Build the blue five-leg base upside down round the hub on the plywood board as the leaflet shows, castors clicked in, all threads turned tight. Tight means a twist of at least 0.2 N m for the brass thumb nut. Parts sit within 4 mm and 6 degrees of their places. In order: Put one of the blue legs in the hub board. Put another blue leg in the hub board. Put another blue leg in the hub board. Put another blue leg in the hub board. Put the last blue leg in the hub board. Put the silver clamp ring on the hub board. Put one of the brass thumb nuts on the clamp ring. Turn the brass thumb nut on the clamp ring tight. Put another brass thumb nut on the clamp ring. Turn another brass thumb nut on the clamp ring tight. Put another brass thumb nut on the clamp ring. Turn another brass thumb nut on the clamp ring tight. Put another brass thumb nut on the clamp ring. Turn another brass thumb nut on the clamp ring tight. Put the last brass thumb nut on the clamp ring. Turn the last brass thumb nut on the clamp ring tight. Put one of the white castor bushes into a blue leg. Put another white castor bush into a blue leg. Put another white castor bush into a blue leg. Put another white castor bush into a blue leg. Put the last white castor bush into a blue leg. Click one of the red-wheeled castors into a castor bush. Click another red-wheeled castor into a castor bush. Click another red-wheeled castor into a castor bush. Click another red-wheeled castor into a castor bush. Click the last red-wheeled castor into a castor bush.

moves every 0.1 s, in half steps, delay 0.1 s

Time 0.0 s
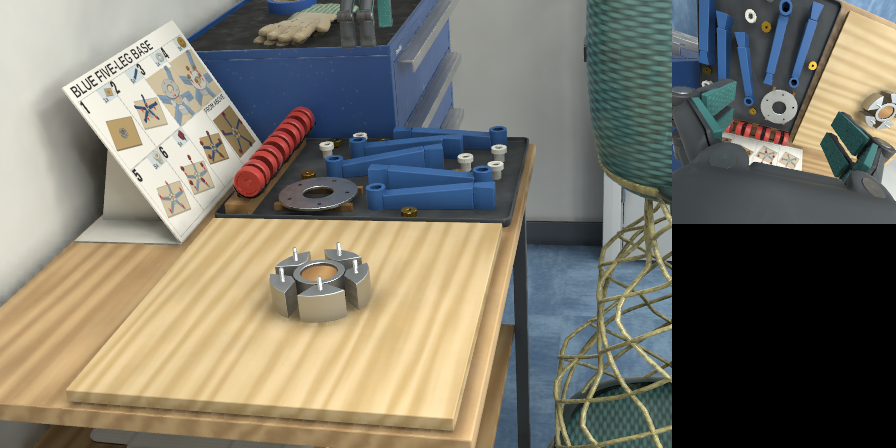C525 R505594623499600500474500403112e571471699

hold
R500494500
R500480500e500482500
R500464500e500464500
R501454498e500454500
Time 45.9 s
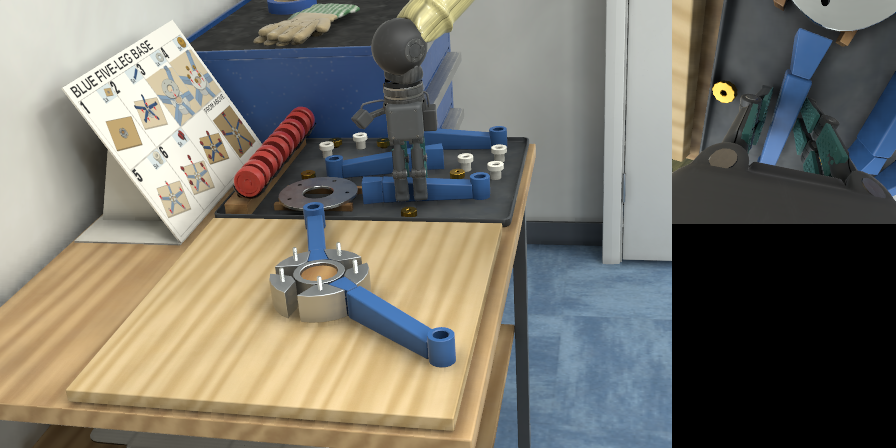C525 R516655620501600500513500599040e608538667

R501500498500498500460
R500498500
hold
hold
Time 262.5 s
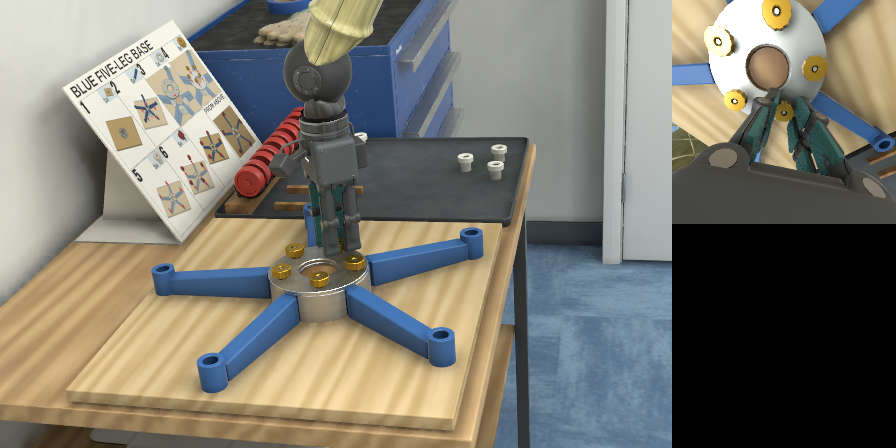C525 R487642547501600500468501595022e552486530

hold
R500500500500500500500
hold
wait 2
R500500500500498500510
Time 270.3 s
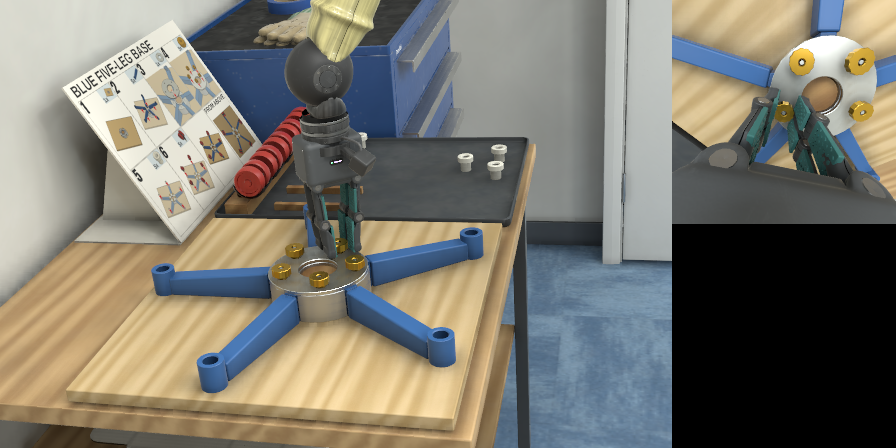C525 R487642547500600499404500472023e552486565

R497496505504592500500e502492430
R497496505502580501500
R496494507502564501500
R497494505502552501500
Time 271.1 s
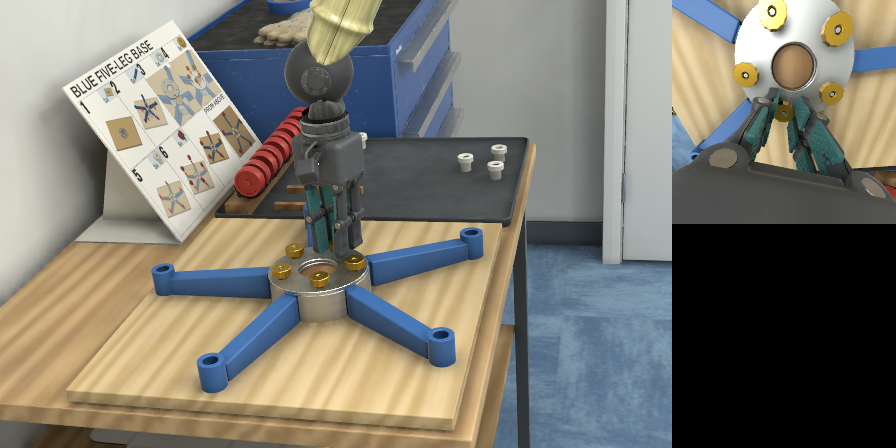C525 R487642547500600499423500564023e552484544

R497494505502534501500
R497494505502534501500
R497494505502526501500
R497494505503516502500
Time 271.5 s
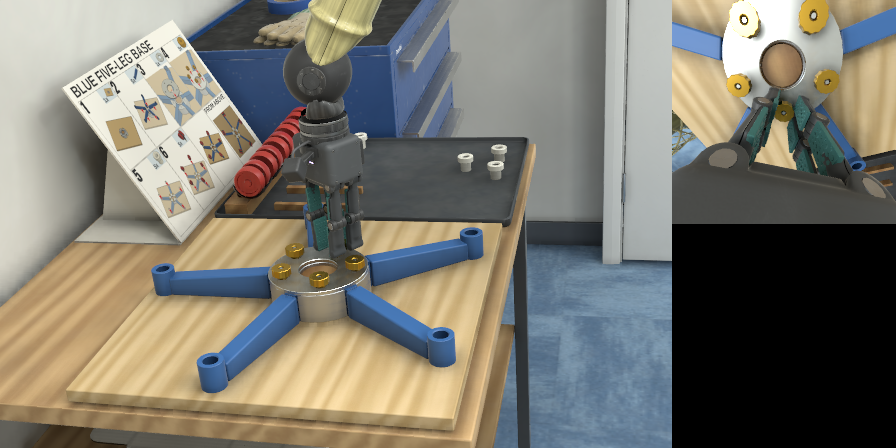C525 R487642547501600499441501581022e552485538

R496496507503512502500
R496496507502512501500
R496496507502512501500
R496496507502512501500
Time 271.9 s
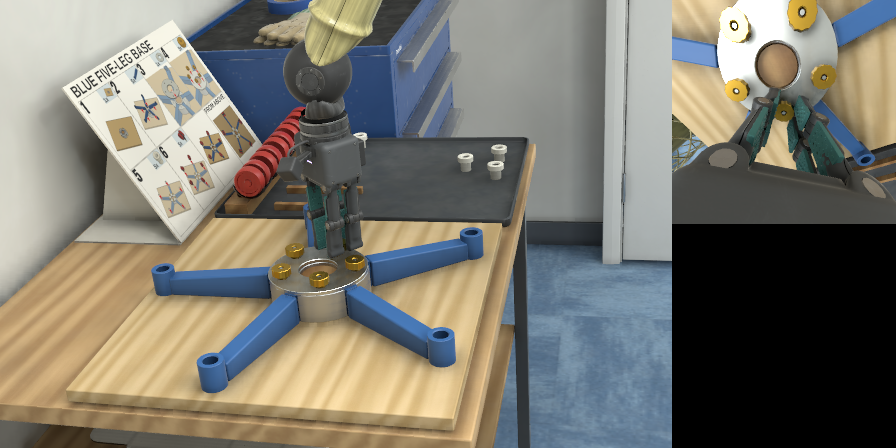C525 R487642547501600500449501586022e552485535

R496496507502512501500
R494496506502512501500
R494496506502512501500
R496496507501512503500
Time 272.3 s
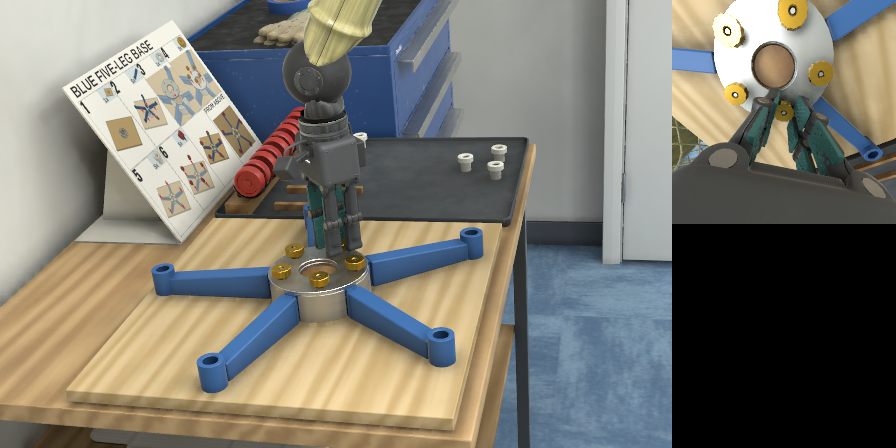C525 R487642547501600500456501590022e552485534

R496496507501514503500
R496496507502512501500
R494496506502508501500
Re502498497
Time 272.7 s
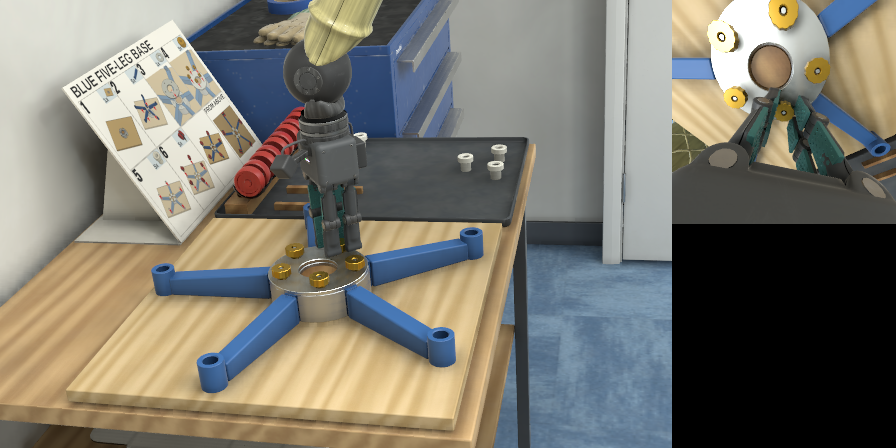C525 R487642547501600499463501593022e552486532

hold
hold
R500500500500500500500
hold
hold
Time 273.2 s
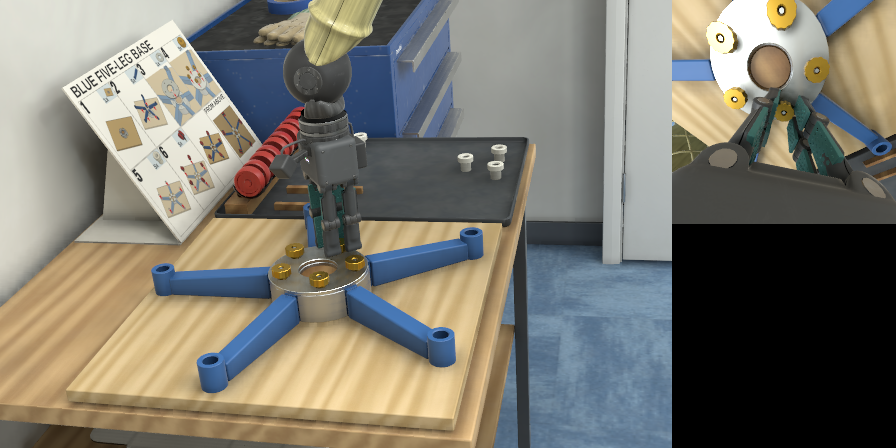C525 R487642547501600499464501593022e552486532

hold
hold
R500500500
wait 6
R500500500500500500516
hold
hold
hold
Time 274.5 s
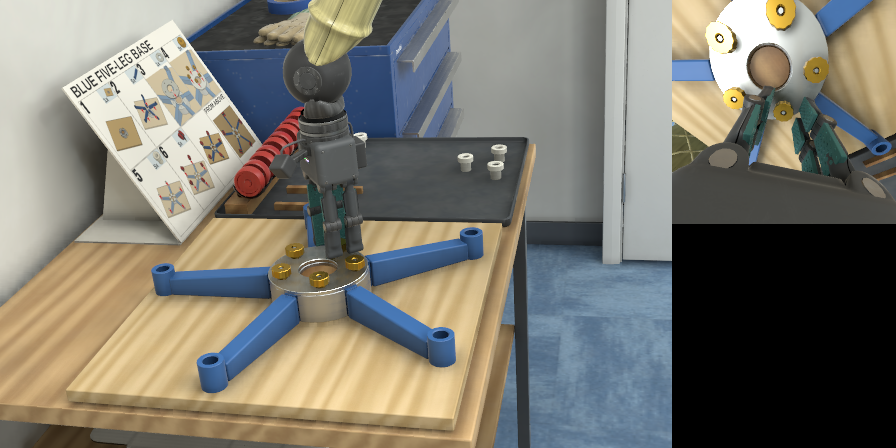C525 R487642547501600499464501593039e552486532

R501496498
R501480503502500501500
R500458512
R513450532502496501500
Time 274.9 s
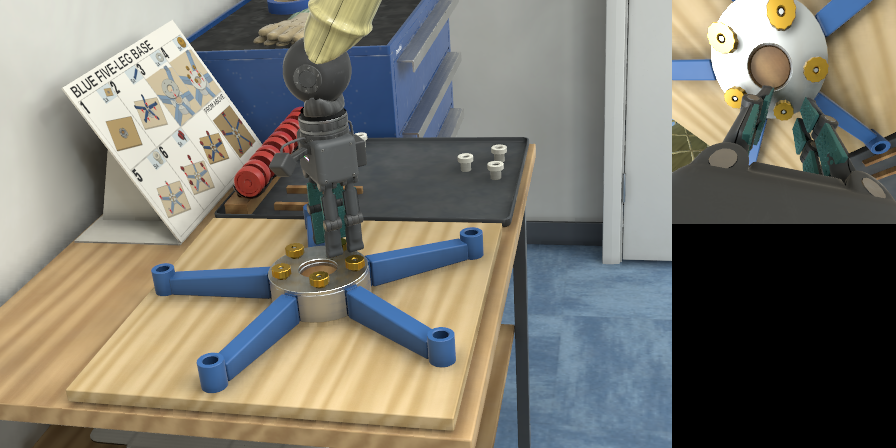C525 R487641547501600500464501593038e553484532

R528452558502490501500
R544464584500466500500
R552474601498438499500e534458623
R558486610498418499500e536466646
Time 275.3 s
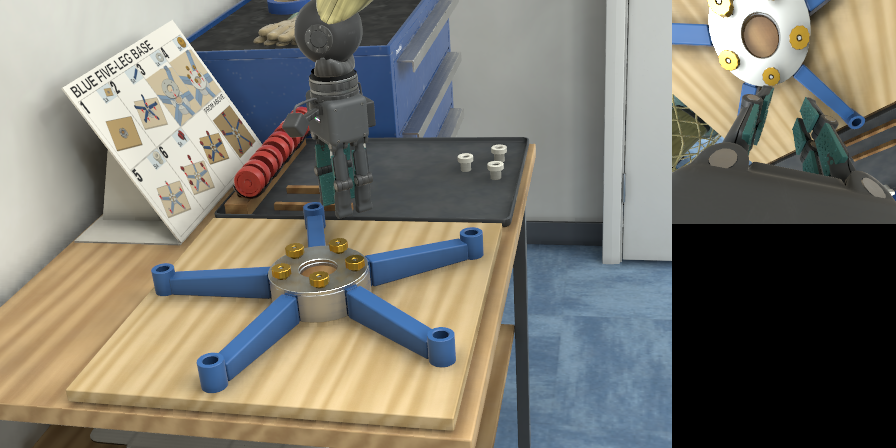C525 R492631559500600501453499588038e560476540

R559492608501410498500e540474646
R559496606503406499500e544484644
R557498605500406500500e550492642
R558504607500406500500e555500641
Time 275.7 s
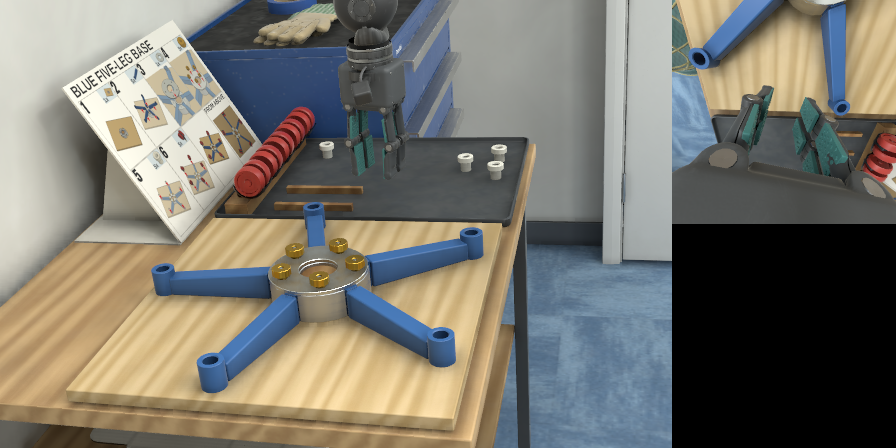C525 R505629582499600500409499542038e569470572

R558506610501406498500e561508640
R558508607501406498500e569518638
R557510605500406500500
R557514605500406500500
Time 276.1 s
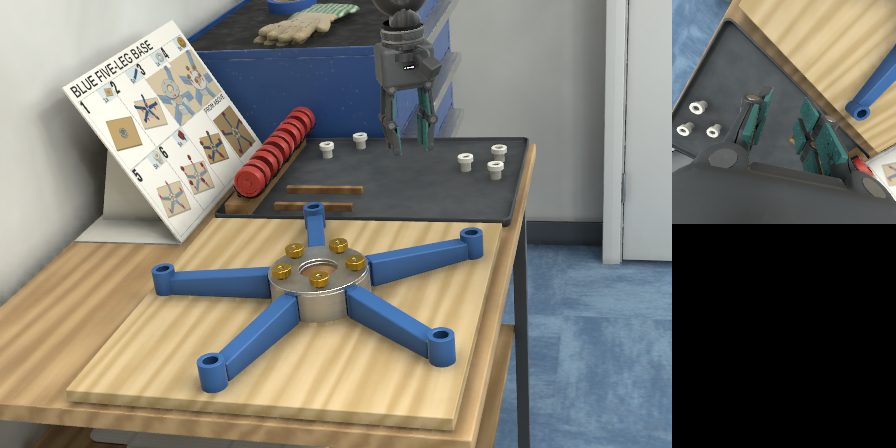C525 R518630606499600499404499472038e583472603

R558518607501406498500
R556522606501410498500e593552627
R555526603500416500500e595560619
R550532593500440500500e573554586
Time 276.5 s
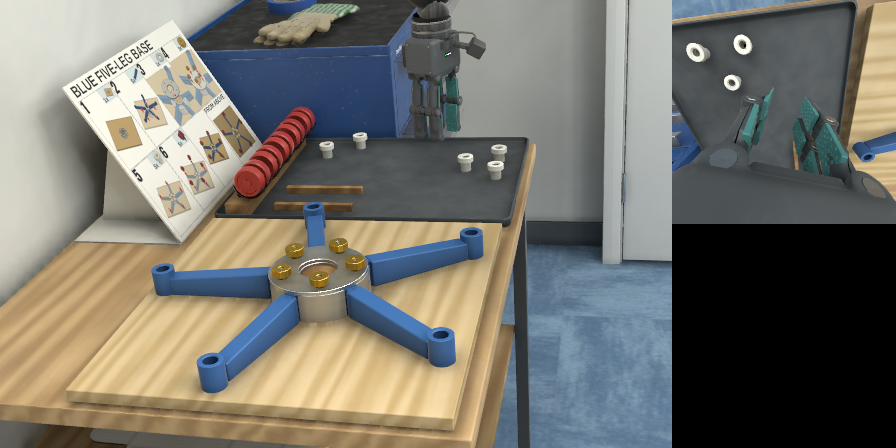C525 R530634628499600498445498417038e603481632

R541536578503466499500e545542557
R526534549503486499500
R514528523
R505516508
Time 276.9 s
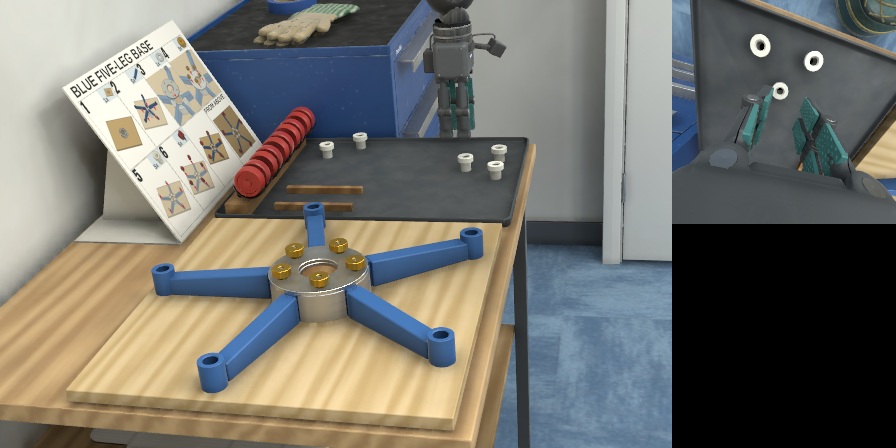C525 R539641645499600498473498404038e616491648

hold
hold
hold
hold
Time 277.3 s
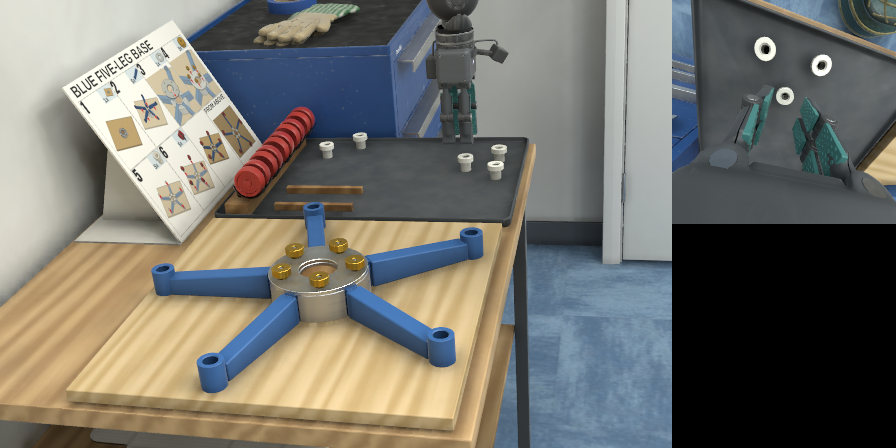C525 R540644646500600498473498404038e615492648

hold
hold
R504500498501500498500
R508504495503500499500
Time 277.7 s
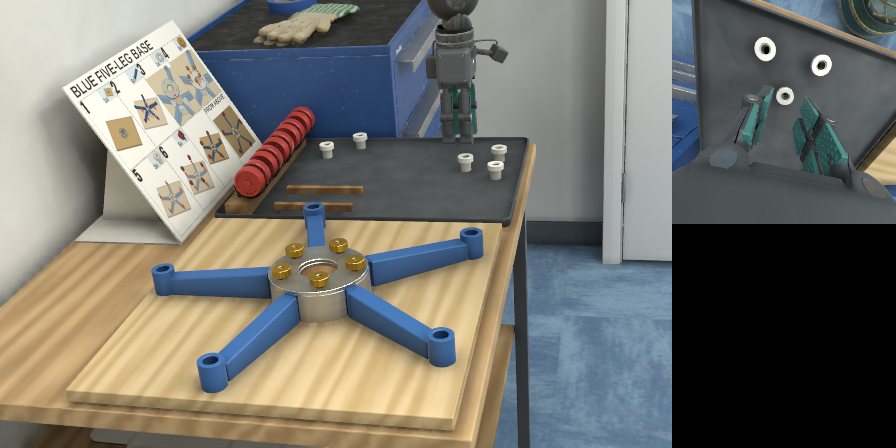C525 R540644646500600498473498404038e615492648

R508512495503498499500
R507520497
R504532498
R503538499e475518503
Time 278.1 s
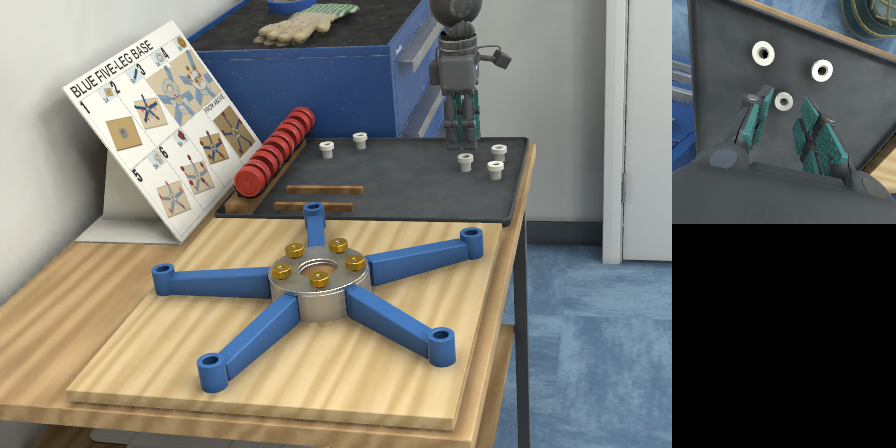C525 R541647646500600500474500404038e612492646

R501532498e479518503
R501522498e487512501
Re493506500
hold
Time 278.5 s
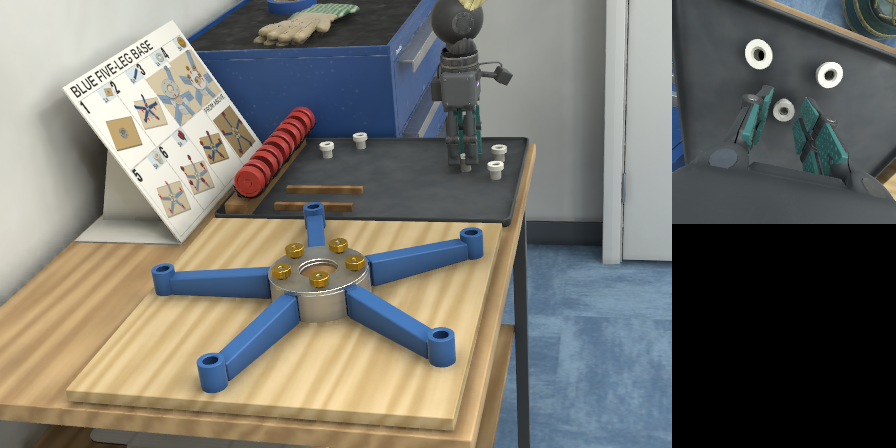C525 R541654646501600500473500404038e607496647

R498498499
hold
R500500500502500501462
hold
hold
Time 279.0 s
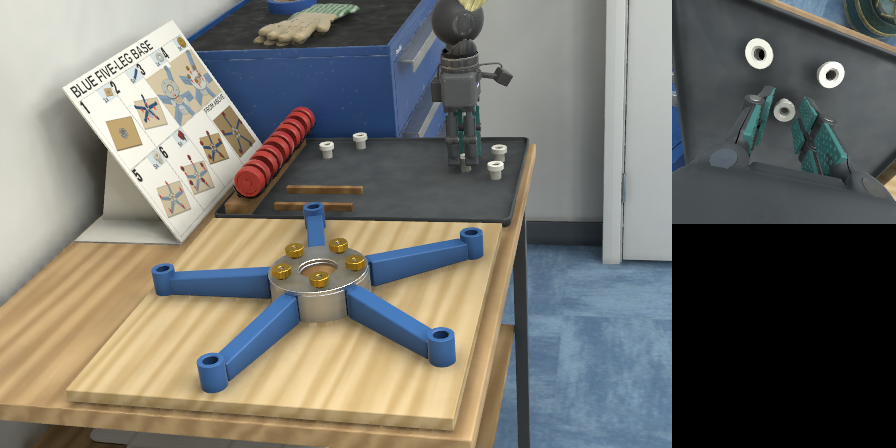C525 R541654646500600500474500404026e607495647

hold
R499496497
R496482495
R489466488e517486496
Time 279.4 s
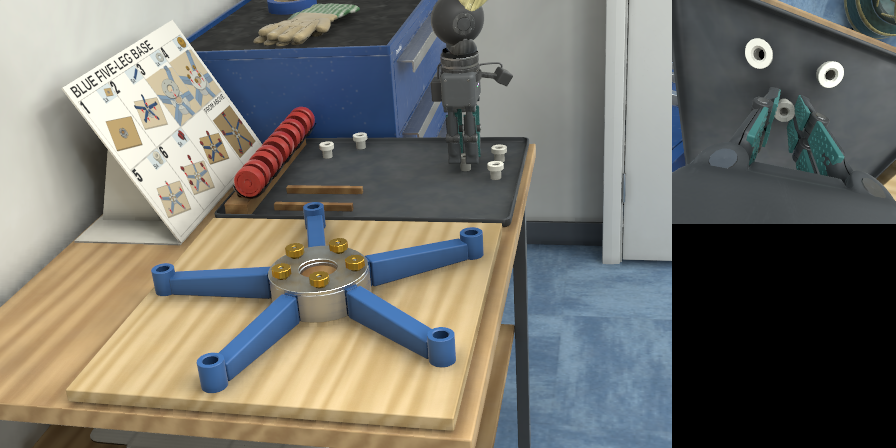C525 R541653646500600500473500404022e606495646

R467456470
R444454453
R424458438
R414462429e449490465
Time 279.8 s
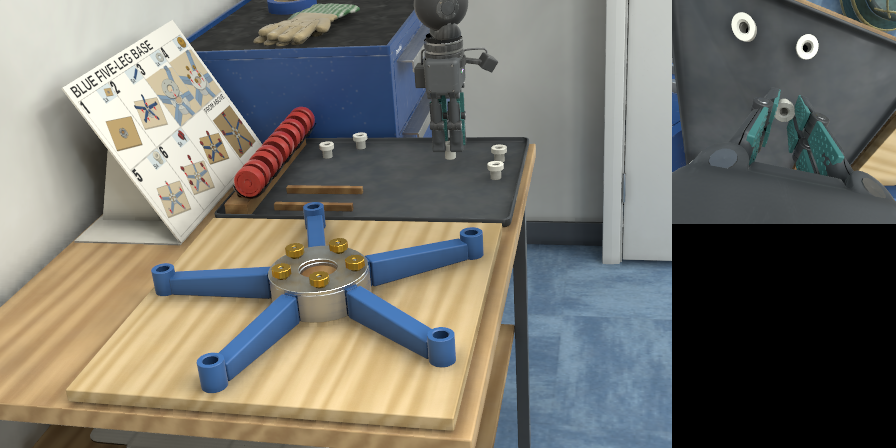C525 R532644638500600501474501404022e606491643

R411464427e445496463
R410468425e443498459
R409474424e440502457
R406476424
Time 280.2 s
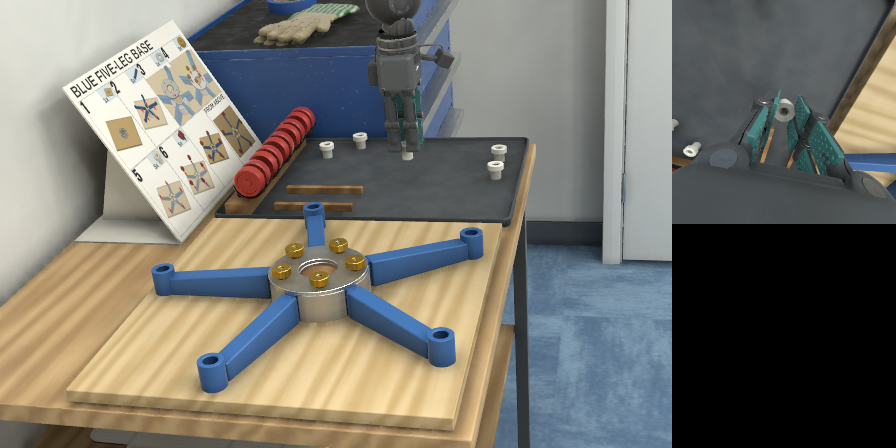C525 R513637623501600501473501404022e593489634

R409480424
R409486424
R410494425e433518453
R413502428e435526457
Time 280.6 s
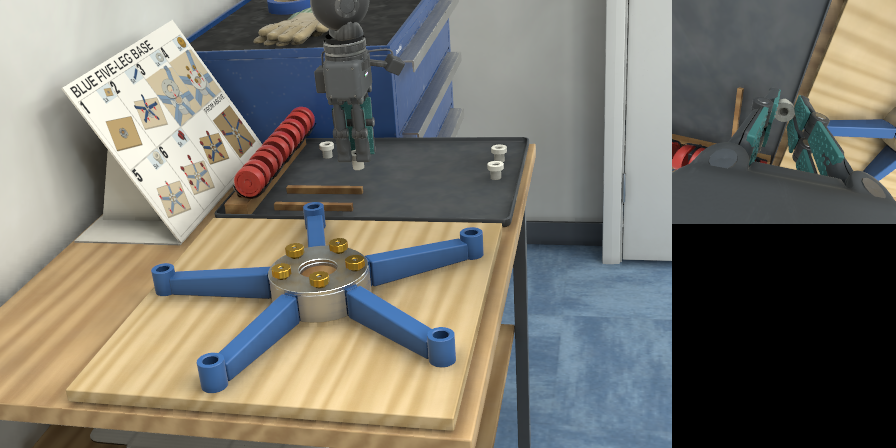C525 R493633606501600501473501404022e578491623

R427514440e440528460
R443524452e450528466
R466526471e465524480
R484524488
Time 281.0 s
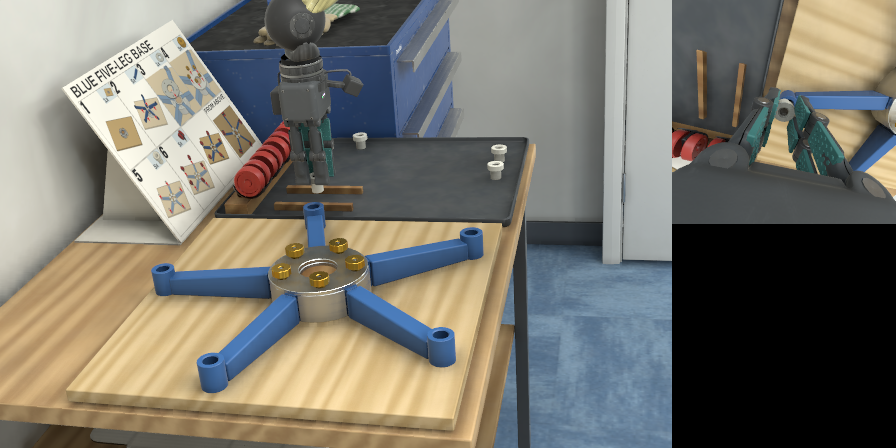C525 R478636594501600500473501404022e564497614

R497514498
hold
hold
hold
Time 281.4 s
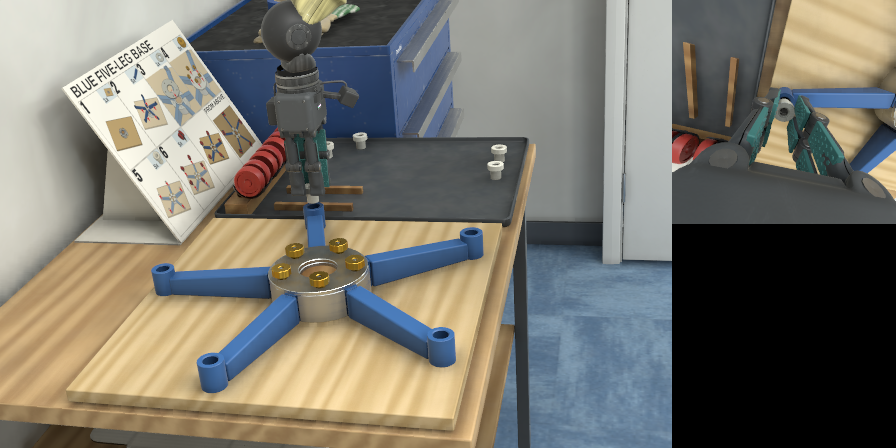C525 R477639594500600500473500404022e562499612

hold
R500500500
R498502499
R498504499
R500506500
R501508498
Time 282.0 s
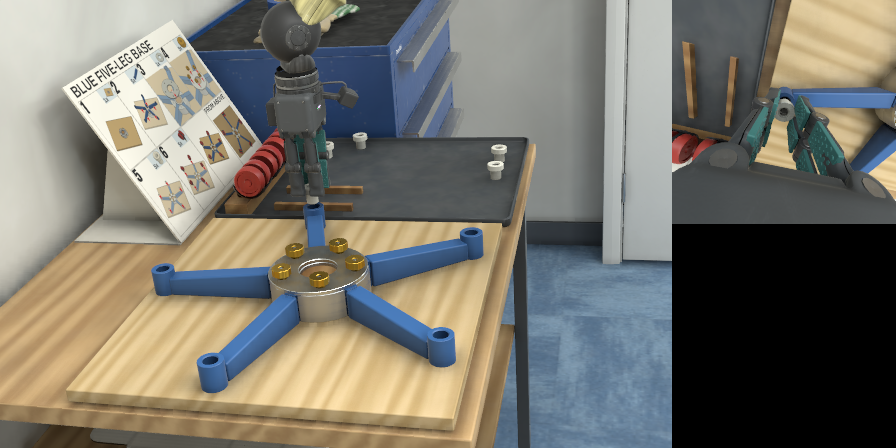C525 R477639593500600500473500404022e561499612

R501510498
R501510498
R500510500
R500510500
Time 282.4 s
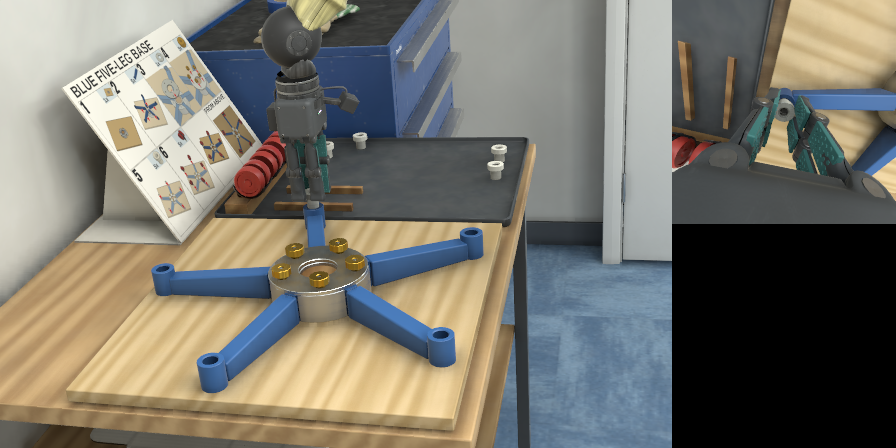C525 R477642593500600500473500404022e560500612

R500510500
R500510500
R501510498
R501508498
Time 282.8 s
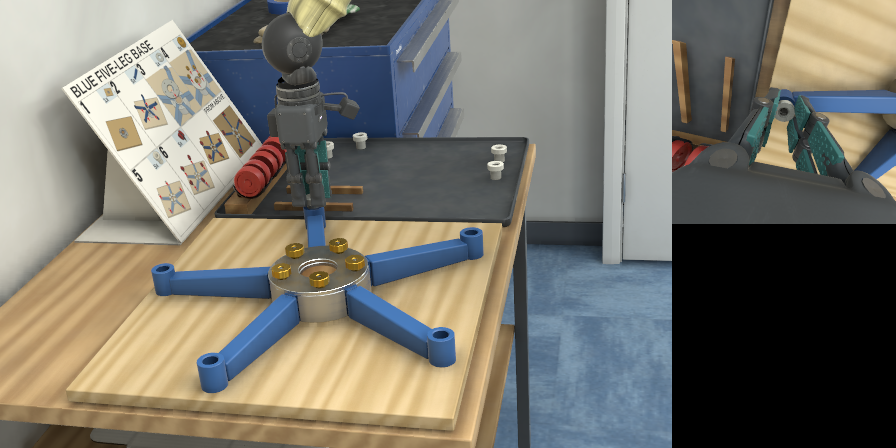C525 R477644594500600500473500404022e559502612

R500504500
hold
hold
hold
R501500498500500500516
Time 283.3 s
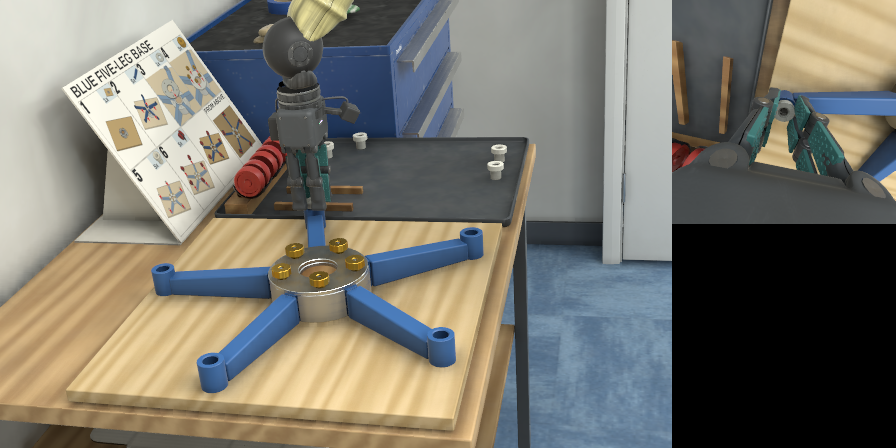C525 R477645594500600500473500404022e559502612

hold
hold
hold
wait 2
R501488503
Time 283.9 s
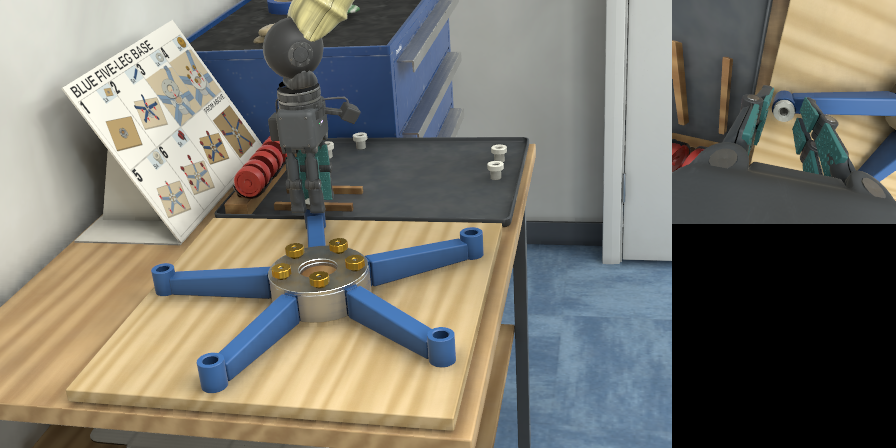C525 R477645593500600500473500404038e559502612

R501468506
R505454527e531480522
R514452561e546482543
R521460594e555490559
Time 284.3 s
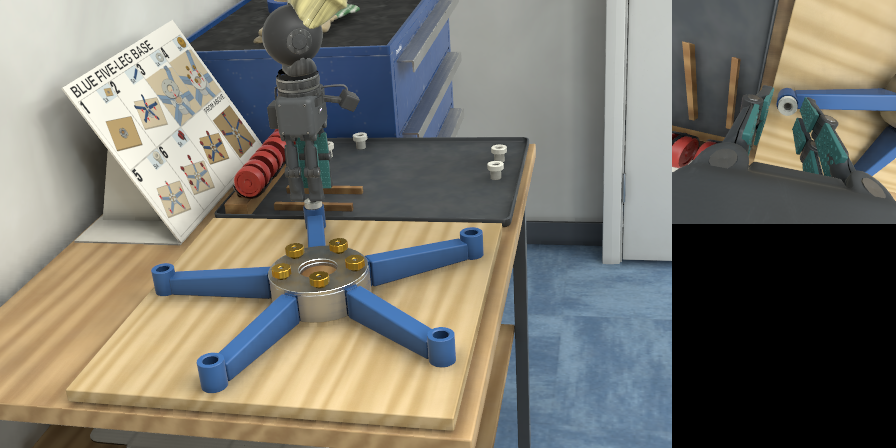C525 R477640596500600500473500404038e562499614

R525470615e559498568
R527482626e558508570
R528488629e554516567
R528494629e552520564
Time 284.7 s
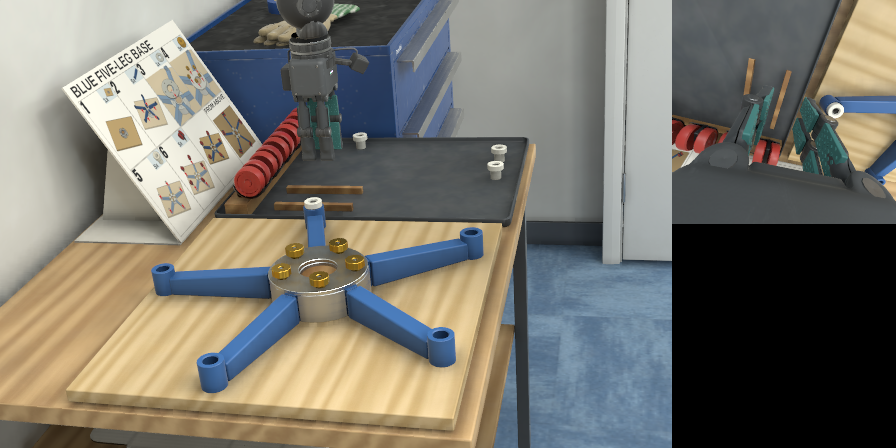C525 R483633620500600500473500404038e575499628

R528498629e550524560
R528504629e545530557
R528508629e542534553
R528514629502500501500e537538550
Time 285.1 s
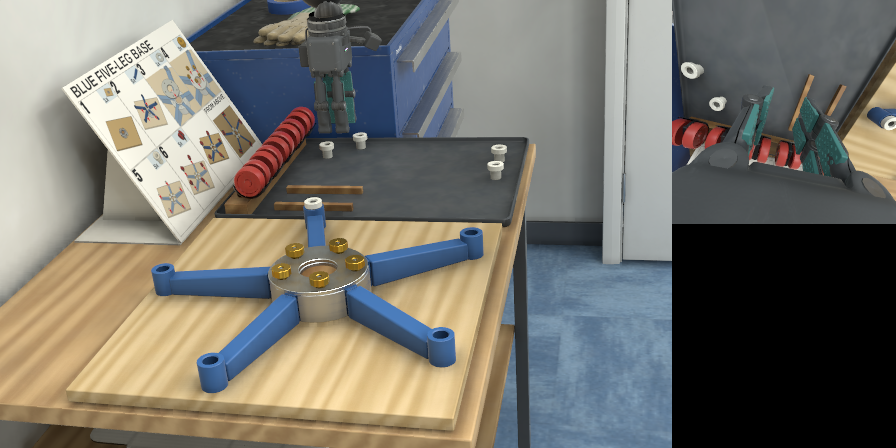C525 R489632648500600500473500404038e586505641

R529520627e532544546
R526526616
R521532598
R516536569
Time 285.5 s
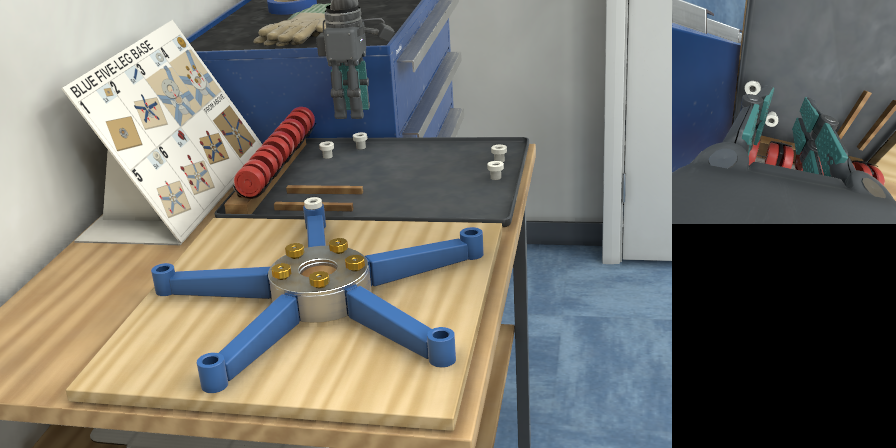C525 R495637675500600499473499404038e593514652

R507534538
R503524514
R501508503
hold
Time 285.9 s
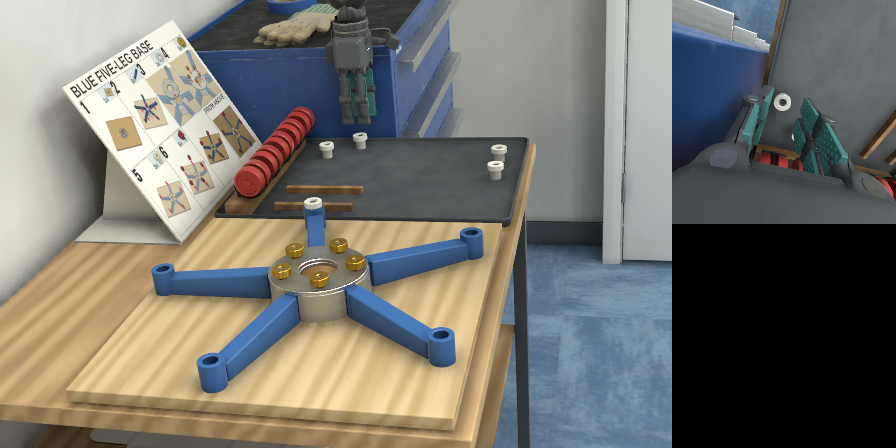C525 R497644685500600500473500404038e593521655

hold
hold
R499500497
hold
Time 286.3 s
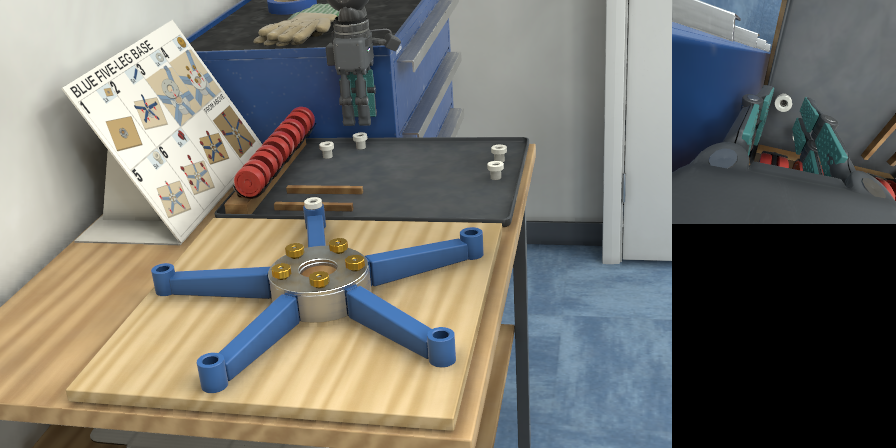C525 R497644686500600500473500404038e593521655

hold
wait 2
R496506500
R493518500
R494530501
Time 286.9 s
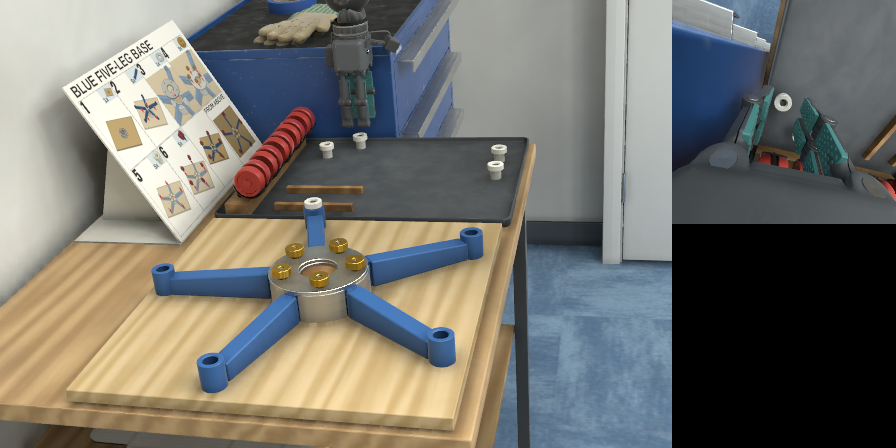C525 R497645686500600500473500404038e593521654

R497536501e490526505
R501532498
R501522498
R501510498500500500500
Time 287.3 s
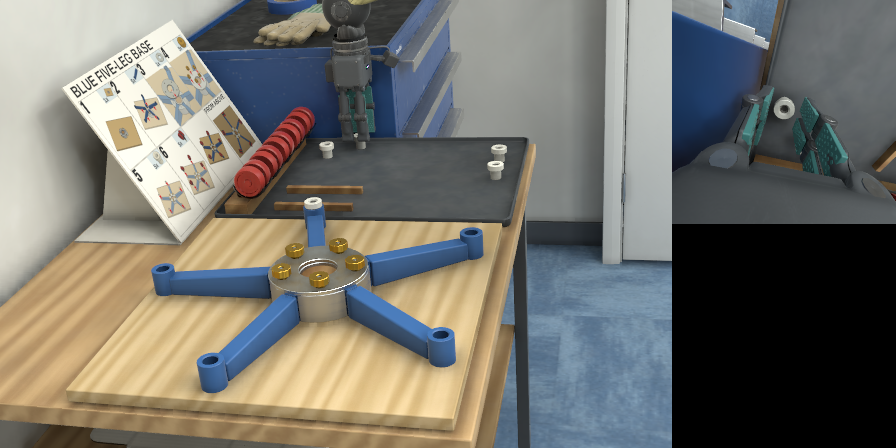C525 R496653686500600500473500404038e590526655

hold
hold
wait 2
R499498497500500500462
hold
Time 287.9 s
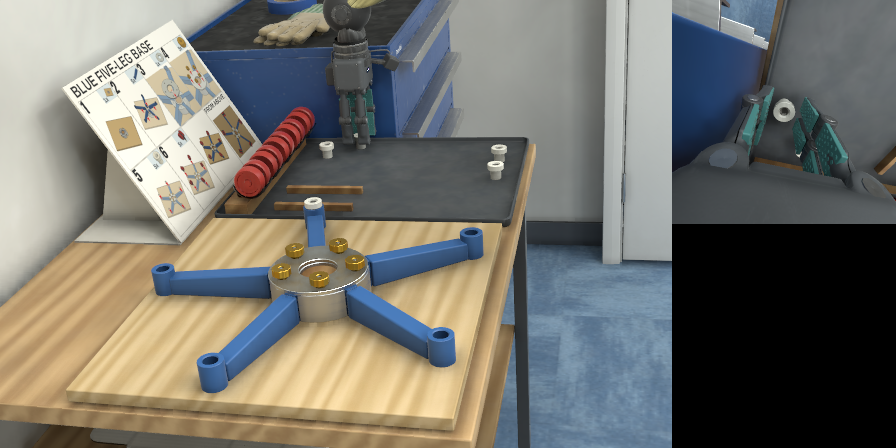C525 R496654686500600500473500404038e590527655

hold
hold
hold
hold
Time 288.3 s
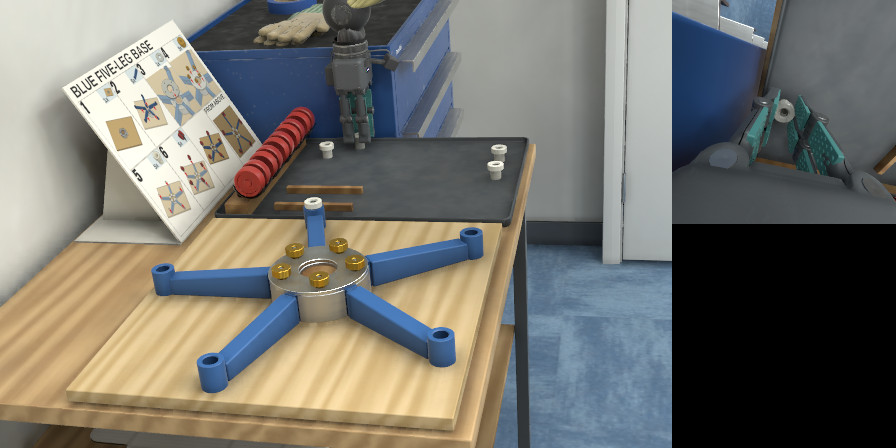C525 R496654686500600500473500404022e589527655

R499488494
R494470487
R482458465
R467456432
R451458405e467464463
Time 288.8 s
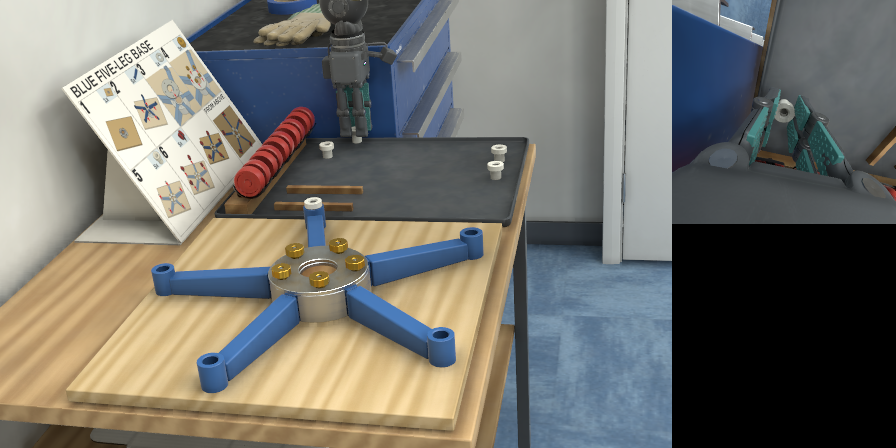C525 R494649683499600500473500404022e589523653

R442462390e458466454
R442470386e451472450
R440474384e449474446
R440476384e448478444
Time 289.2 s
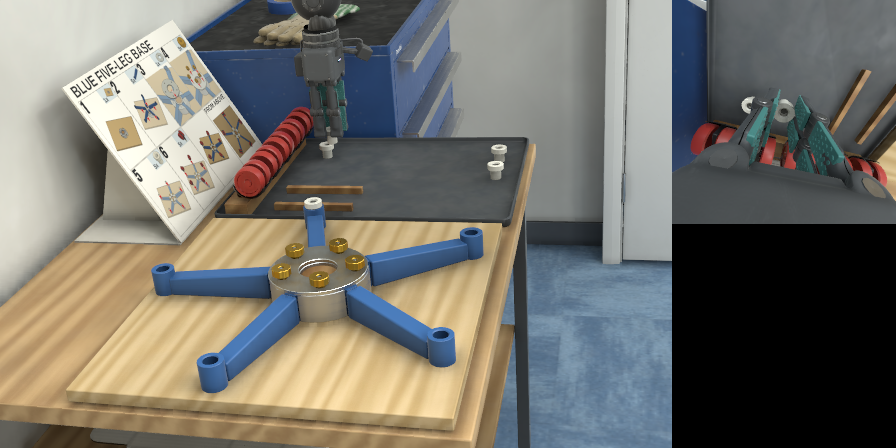C525 R483641661500600500473500404022e580515644

R439476383e447482441
R439478383e447486438
R440480384e447488438
R439482383e448492436
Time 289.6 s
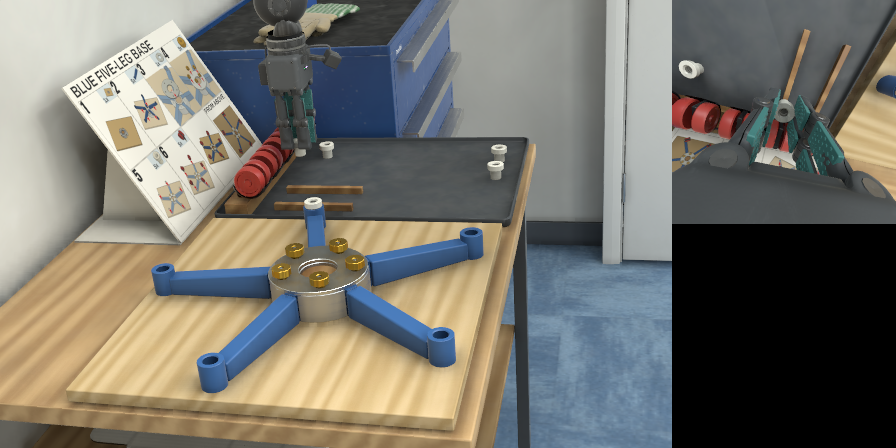C525 R469636636500600500473500404022e568511631

R439484383e447498434
R439486383e448502429
R439488383e449504428
R439490383e448508425
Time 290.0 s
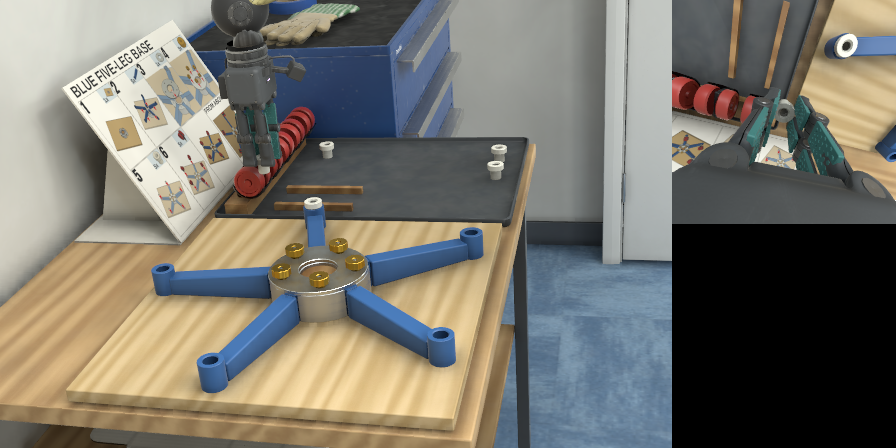C525 R456633611500600500473500404022e556510616

R440492382e450514426
R440494382e451520424
R442498383e452524422
R440504384e451532420
